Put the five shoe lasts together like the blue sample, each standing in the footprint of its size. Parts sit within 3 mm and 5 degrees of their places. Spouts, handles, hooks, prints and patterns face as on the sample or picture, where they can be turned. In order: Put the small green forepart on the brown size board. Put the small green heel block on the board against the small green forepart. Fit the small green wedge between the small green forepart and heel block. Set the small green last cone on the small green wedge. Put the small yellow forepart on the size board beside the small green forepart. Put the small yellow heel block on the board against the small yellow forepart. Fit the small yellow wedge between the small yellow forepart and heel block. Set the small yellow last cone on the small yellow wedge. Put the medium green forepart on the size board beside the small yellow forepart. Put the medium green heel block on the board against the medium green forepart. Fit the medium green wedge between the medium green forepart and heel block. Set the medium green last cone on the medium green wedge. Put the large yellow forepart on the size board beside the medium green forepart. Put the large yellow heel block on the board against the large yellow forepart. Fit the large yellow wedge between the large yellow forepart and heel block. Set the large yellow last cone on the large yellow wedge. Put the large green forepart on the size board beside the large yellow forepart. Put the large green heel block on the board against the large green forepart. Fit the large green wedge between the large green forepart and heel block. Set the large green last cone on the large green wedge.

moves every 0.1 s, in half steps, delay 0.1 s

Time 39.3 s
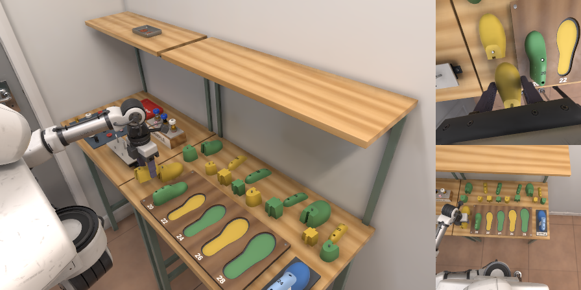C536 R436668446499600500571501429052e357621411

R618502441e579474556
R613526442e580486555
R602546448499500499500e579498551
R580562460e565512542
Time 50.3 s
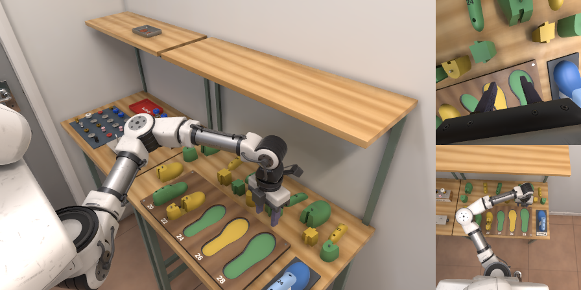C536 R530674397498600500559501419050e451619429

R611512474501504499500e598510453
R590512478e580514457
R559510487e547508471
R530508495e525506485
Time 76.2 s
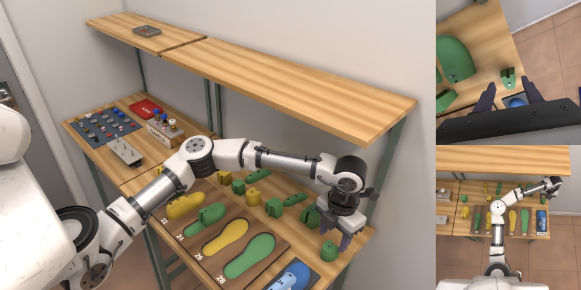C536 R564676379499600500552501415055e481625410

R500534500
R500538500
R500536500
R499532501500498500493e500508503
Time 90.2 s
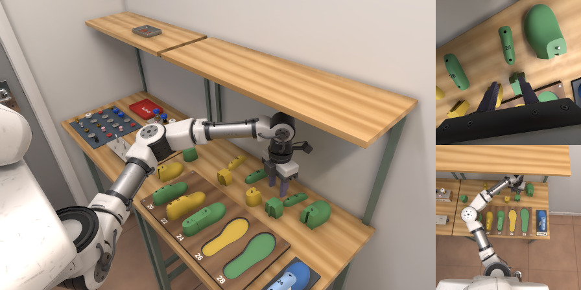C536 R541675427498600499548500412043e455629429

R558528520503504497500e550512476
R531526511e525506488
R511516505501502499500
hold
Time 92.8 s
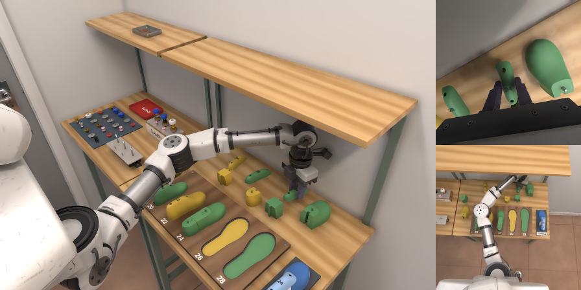C536 R551680431499600500546500411029e462631426

R463446487500498500500
R436456480500494500500
R409466471500492500500e414478534
R392474466499492501500e397480535
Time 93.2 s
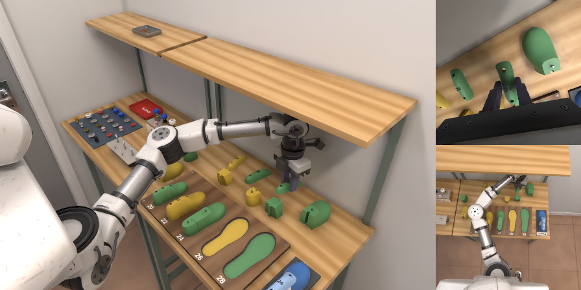C536 R542672428500600500548501412029e456627429

R382484461499492501500e393484531
R382490461499492501500e393494525
R380498460499492501500e393500519
R379504462499492501500e390504514
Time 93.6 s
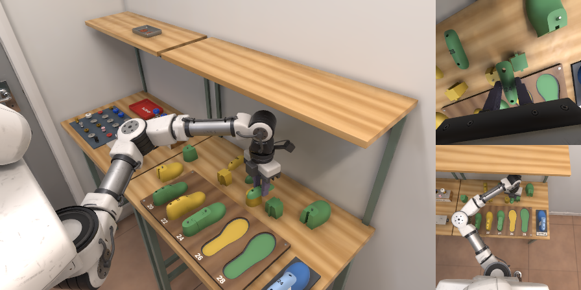C536 R516668419500600501553501415029e429624436

R379508462499492501500e391502507
R380510460499492501500e392504499
R382512461499492501500e392508494
R385514461499492501500e392512488
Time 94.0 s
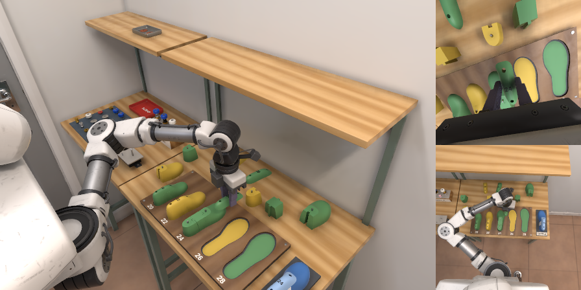C536 R495670412500600501557501418029e412624437

R397514465499494501500e403514485
R416514472499494501500e422514483
R447512483e450510488
R473510491
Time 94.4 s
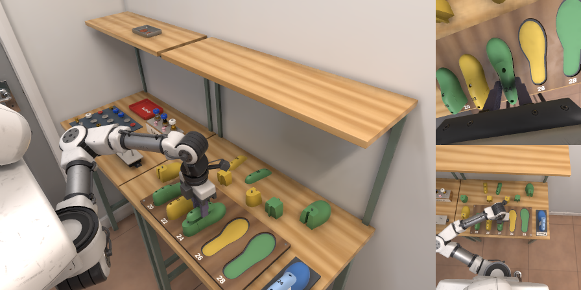C536 R475673405499600500561501421029e391627433

R490506496
hold
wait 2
R501502501500498500490
R500506503
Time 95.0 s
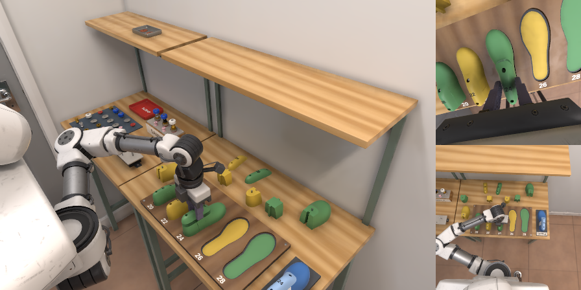C536 R473673405499600500561501421029e389628433

R500510503
R501512501
R501512501
R501510501
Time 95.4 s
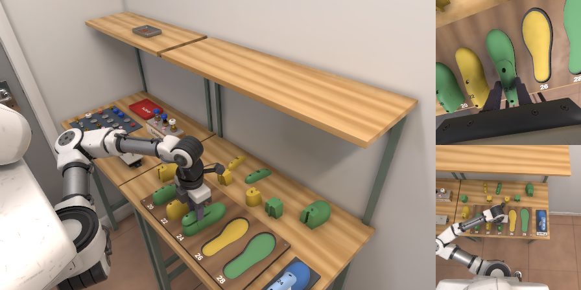C536 R474675405499600500562501421028e390629433

R501516501
R501522501
R501526501
R501528501
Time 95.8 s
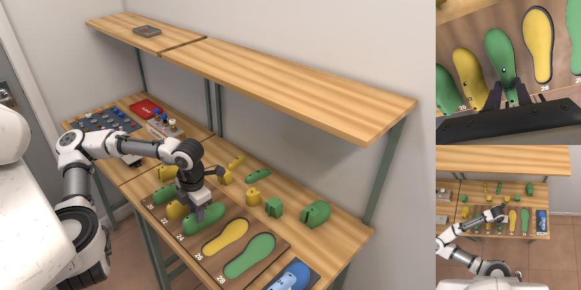C536 R474677405499600500562501421028e390630433

R501532501
R500530503
R499524501
R497516500
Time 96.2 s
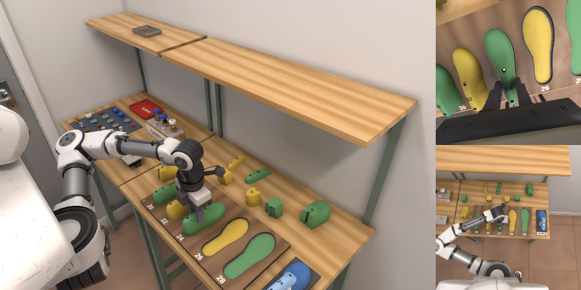C536 R474677405499600500562501421028e390630433

R499510499
R499504499500498500511
R499502499
hold
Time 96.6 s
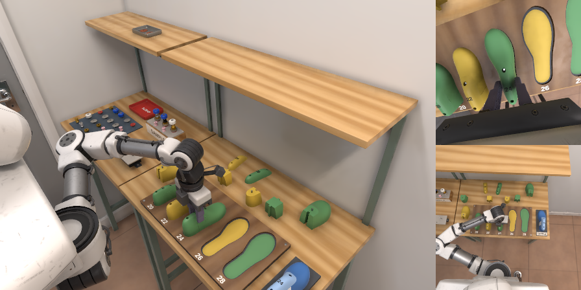C536 R473677405499600500562501422028e389630433

hold
hold
hold
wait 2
R500484500
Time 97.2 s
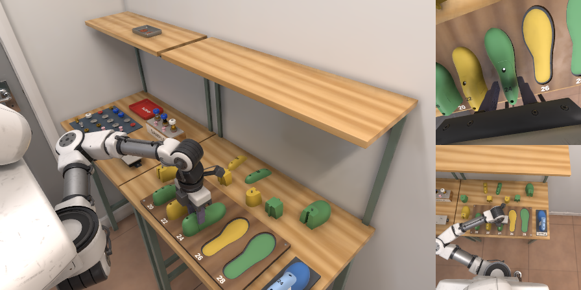C536 R473677405499600500563501422039e389630433

R500468503500500500535e498480496
R499456507e497474494
R493454516e490474490
R484462537e467464479
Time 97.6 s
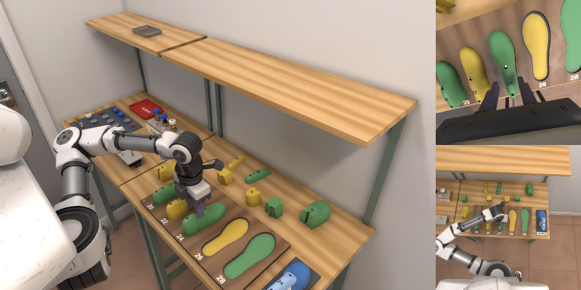C536 R473669406499600500562500422052e388626432

R473476563500498500500e451470473
R462488588e441496474
R454498606500496500500e443512476
R450508613e446496470
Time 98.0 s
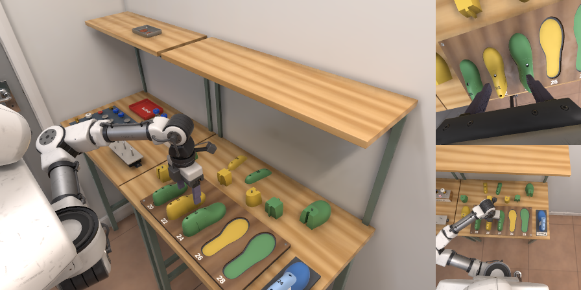C536 R466666423500600499564500423074e378623427

R447514616500496500500e454496473
R449518617500496500500e467508482
R449524617500494500500e476522491
R450524616e484524496
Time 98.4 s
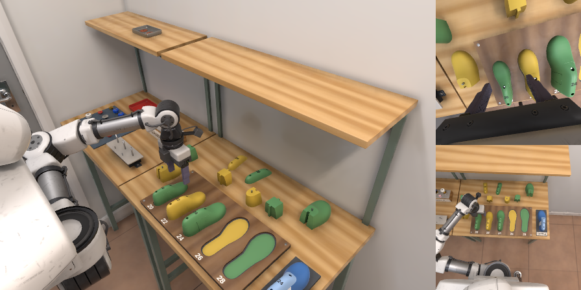C536 R457669443500600499566499424074e371624423

R451524611503496500500e492524500
R458526598503496500500e497520503
R466524581e502516504
R478520551
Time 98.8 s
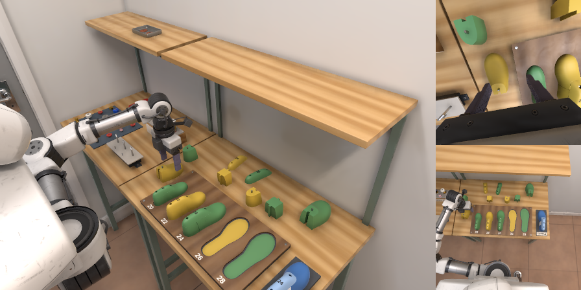C536 R446674466500600499568499427074e369629423

R491516527
R497510511
hold
hold
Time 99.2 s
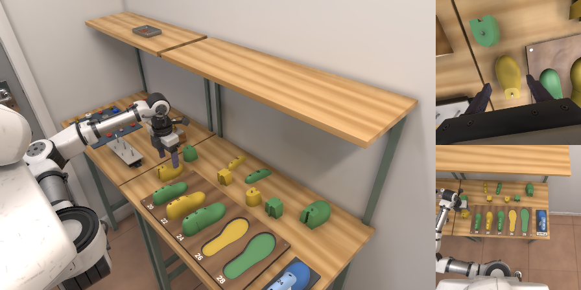C536 R445677470500600499568500427074e369631423

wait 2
R501512499500498500496
R501526499
R500536500
R499538499
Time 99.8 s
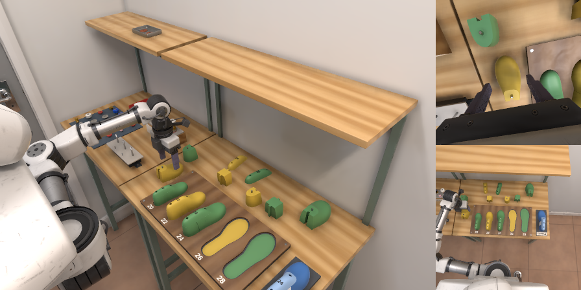C536 R445679469500600500568500427074e369632423

R499538499
R500534500499500501493e497512500
R500524500e501504501
R501512499500500500493
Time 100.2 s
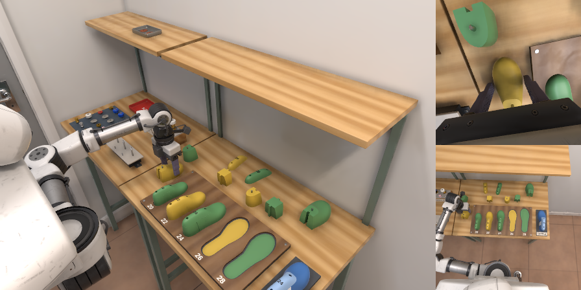C536 R445687469499600499568500427063e368636424

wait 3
R500502500500500500493
R500502500500500500504
hold
R500494500
R503480497
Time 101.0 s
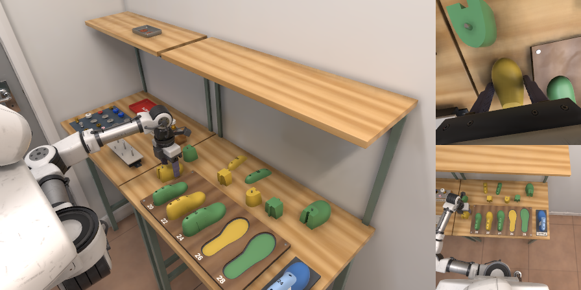C536 R445687469500600499568500427062e368636424

R514456486
R526438470
R544426445e520456505
R561424425500498500500e528450508
